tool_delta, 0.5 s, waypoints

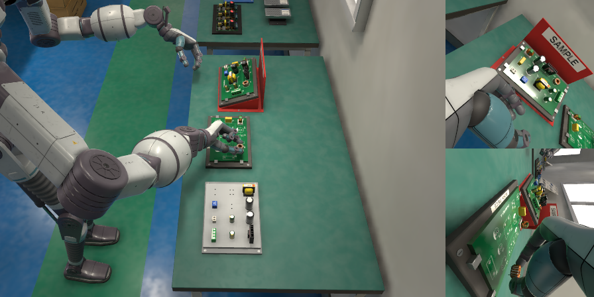R 63 1061 1016, 82 57 2, 0 -4 100, 11, tips 22 35 153, 24 77 155, 9 56 78. L -124 1021 1446, 24 41 -88, -79 -44 -42, 30, tips 21 -33 153, 30 -83 154, 6 -83 154. Base. Camera 1122, 1 73 69, 100 -1 0

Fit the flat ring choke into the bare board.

R511513509500500500489t501508498i502493498m500500500 L500500500501500500501t500501500i500500500m500500500 B500500500
